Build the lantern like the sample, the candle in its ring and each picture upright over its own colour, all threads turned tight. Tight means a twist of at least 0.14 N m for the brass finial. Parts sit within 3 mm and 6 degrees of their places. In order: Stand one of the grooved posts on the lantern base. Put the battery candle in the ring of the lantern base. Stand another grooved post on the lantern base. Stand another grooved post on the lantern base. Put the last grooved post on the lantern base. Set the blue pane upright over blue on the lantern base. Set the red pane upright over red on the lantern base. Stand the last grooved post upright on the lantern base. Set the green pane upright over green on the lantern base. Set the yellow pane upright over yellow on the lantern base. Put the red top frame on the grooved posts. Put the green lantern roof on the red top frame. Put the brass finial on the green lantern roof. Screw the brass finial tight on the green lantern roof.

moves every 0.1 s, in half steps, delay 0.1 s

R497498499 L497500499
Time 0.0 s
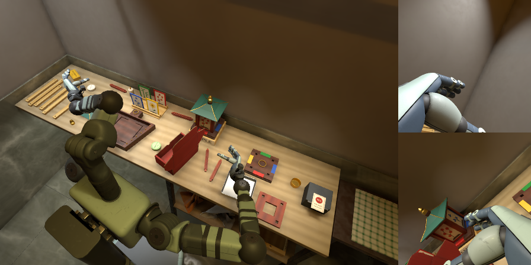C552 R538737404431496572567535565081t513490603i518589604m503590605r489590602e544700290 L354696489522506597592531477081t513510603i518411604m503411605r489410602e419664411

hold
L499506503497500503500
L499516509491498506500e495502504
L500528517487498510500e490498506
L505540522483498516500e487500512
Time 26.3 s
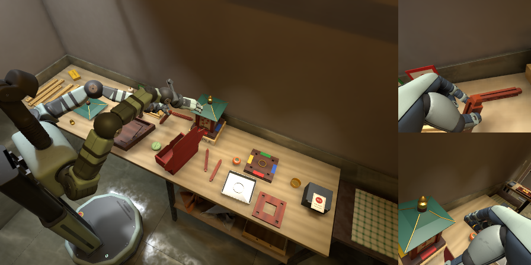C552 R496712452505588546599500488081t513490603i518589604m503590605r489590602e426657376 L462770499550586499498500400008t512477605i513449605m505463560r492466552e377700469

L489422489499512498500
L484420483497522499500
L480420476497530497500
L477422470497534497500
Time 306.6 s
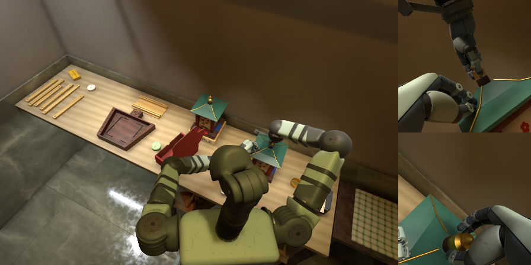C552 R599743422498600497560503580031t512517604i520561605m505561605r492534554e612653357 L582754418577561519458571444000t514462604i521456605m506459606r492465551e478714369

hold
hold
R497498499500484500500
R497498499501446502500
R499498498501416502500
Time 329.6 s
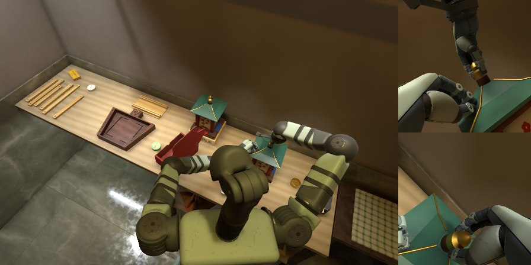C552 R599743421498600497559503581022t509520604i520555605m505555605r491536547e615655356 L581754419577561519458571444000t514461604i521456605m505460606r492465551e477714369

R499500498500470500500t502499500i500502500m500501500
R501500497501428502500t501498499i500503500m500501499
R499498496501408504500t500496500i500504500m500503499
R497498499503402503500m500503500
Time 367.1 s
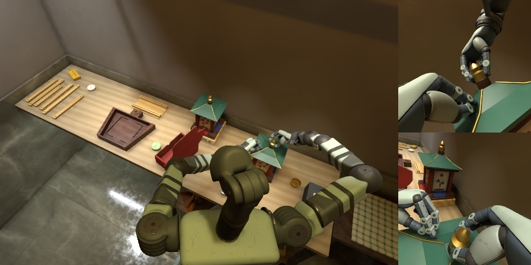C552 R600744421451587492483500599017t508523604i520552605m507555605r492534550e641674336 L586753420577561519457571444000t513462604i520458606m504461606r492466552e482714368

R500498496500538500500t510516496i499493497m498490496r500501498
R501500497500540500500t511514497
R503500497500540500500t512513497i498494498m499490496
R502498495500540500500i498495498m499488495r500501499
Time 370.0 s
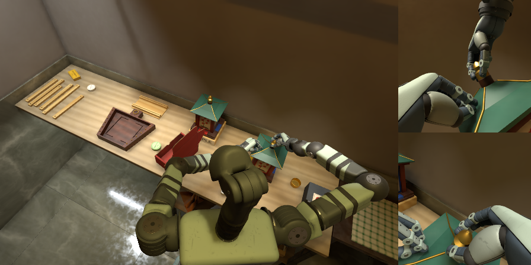C552 R600744421453587518536500593022t514521605i520553605m506557605r492535550e644675330 L586753421577561519457571444000t513463603i521457606m503461605r492466551e482714368

Rm500502500
Ri500502500m500501500
Rt500498500i500506500m500502500r500499503
Rt499499500r500499504
Rt499499500r500499504
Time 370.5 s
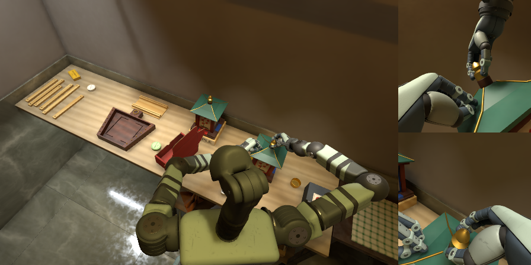C552 R601744421453587518536500593028t514518604i520558605m505560605r492534551e644675330 L586753421577561519457571444000t513463603i521457606m503462605r492466551e482714368

Rt499498500i500503500m500502500r500500503
Rt500496500i500504501m500503500
Rt500497500
Lm501502499
Ri500501500
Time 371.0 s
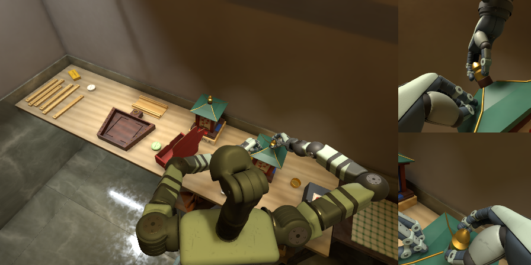C552 R600744421453587518536500593036t513515604i520563606m505564605r492534555e644675330 L586753421577561519457571444000t513463603i521457606m503462605r492466551e482714368

hold
Rt500498500i500502500m500502500
Rt500497500i500503500m500503500 L500498494
L500492494
L500486496
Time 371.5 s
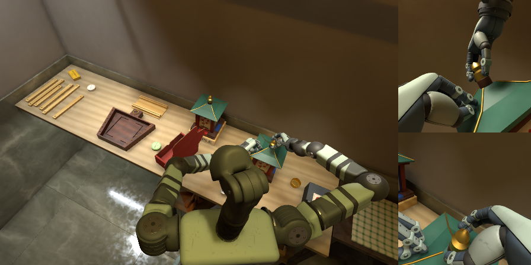C552 R601744421453587518536500593041t513513604i520566606m505566605r492534555e644675330 L586753420577562518457570443000t513463603i521457606m505462605r492466551e482714369

L499480498m500497500
L497478497
L497482497
hold
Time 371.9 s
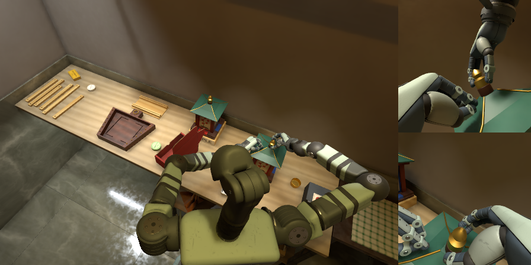C552 R601744421453587518536500593042t513512604i520567606m505567605r492534555e644675330 L586749420577561519457570444000t513463603i521457606m504460605r492466551e481711370

hold
L497498497
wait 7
R499494496
R503478492
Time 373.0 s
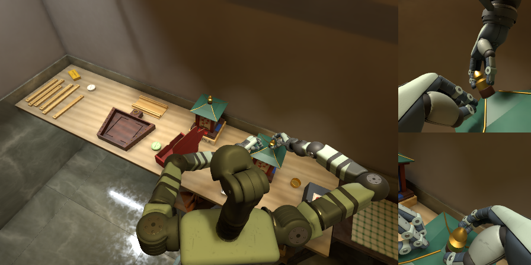C552 R601744421453587518536500593042t513512604i520567606m505567605r492534555e644675330 L586749420577562519457570443000t513463602i521457606m504460605r492466551e481711370

R509460490t500499500i500501500m500501500 L499496498
R509448490499500498500t500496500i500504500m500504500 L499484496e498500501
R501440491 L496470495t500499500
R483428494499496496500 L487468494t500507501i501495501m500492502r500500501
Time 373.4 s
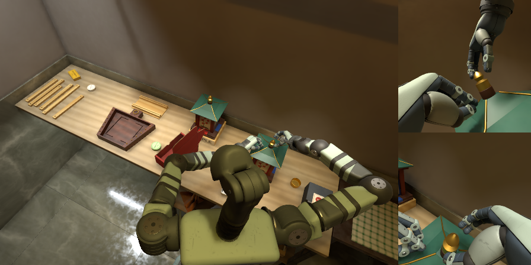C552 R603735420454587518536500593046t513511605i520569606m505569605r492534555e645674326 L586746420577561519457570443000t513463602i521457606m504460605r492466551e479709370

R465418495497494493500e480452515 L475474491499500503500t499521502i501481501m500482502r500500503
R448424495497494488500e470440523 L444482484495500509500t500530501i501477501m500473502r500500504
R438436495497492486500e460432529 L419490475491500515500t500525500i499476499m500480500
R424456494494490485500e450432537 L406496469491500515500m500484499
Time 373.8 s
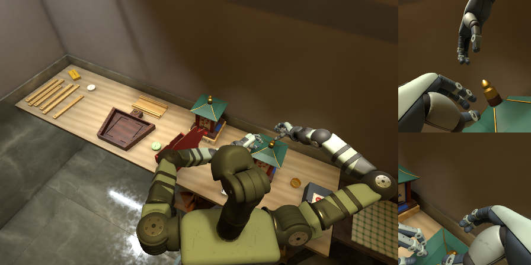C552 R595719419459590515532499595049t513509604i520571606m505571605r492534555e639661330 L577742418574566517454567441031t513483604i522440607m505440607r492466554e467701372

R415474493493488483500 L406496469491500515500t500506500
R413488494495488483500 L411496471491500515500
R418496494495490483500 L418498473491500515500m500499499
R439500494497492488500 L418500473491500515500t500499500
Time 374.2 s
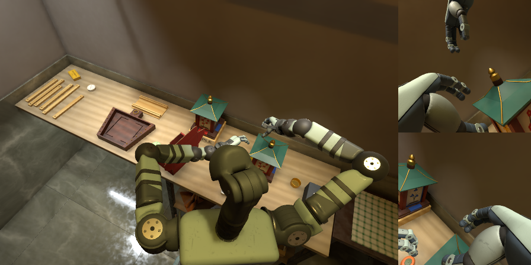C552 R579714418468595508525500597049t513509604i520571606m505571605r492534555e628650337 L559742412567573513448558437051t513493604i520429606m505429606r492466555e453693371

R462498496500494494500 L416504473491502515500m501501499e436470476
R483498496499498496500 L420508474493502514500m501500500e435478472
L425518474493500514500
L425532474493500514500
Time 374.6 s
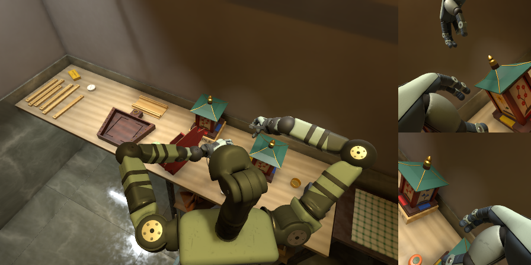C552 R570714418475597505521500598049t513509604i520571606m505571605r492534555e620645342 L540743407558581508442548434051t513493604i520429606m505430605r492466555e438686366

L424546477493500514500
L431552478492500512500
L443550482493500509500
L460538486496500506500
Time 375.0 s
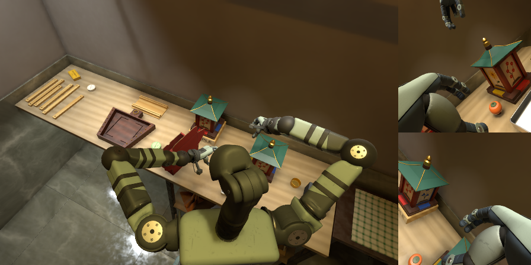C552 R570714418475597505521500598049t513509604i520571606m505571605r492534555e620644342 L524753402550587503439538431051t513493604i520429606m506429605r492466555e428685360

L477524490498500505500
L489512494
hold
hold
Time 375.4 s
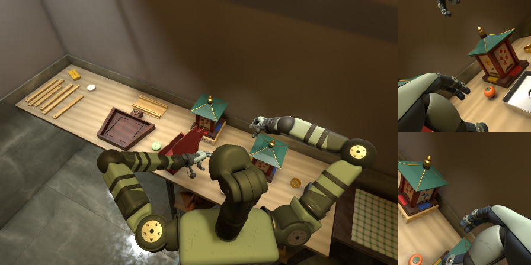C552 R570714418475597505521500598049t513509604i520571606m505571605r492534555e620644342 L517759400547588501437534430051t513493604i520429606m506429605r492466555e425686358

hold
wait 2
L502498499
hold
hold
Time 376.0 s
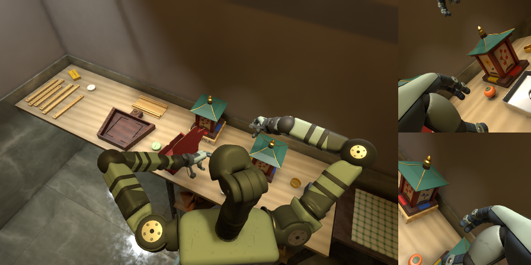C552 R570714418475597505521500598049t513509604i520571606m505571605r492534555e620644342 L518759400547588501437534430051t513493604i520429606m506429605r492466555e426686358

hold
hold
hold
hold
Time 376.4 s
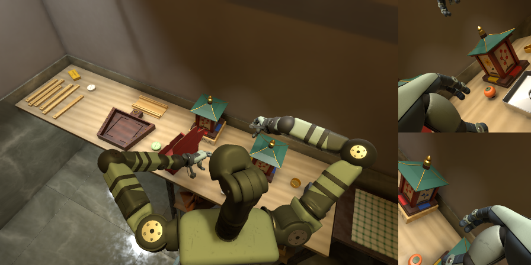C552 R570714418475597505521500598049t513509604i520571606m505571605r492534555e620644342 L518759400547588501437534430051t513493604i520429606m506429605r492466555e426686359

hold
hold
hold
hold
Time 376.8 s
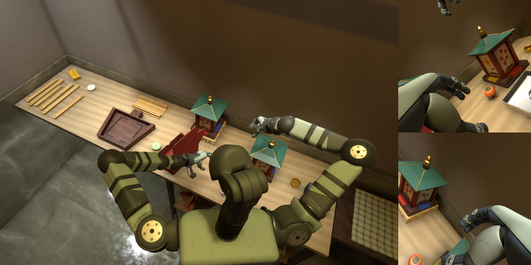C552 R570714418475597505521500598049t513509604i520571606m505571605r492534555e620644342 L518759400547588501437534430051t513493604i520429606m506429605r492466555e426686359

done
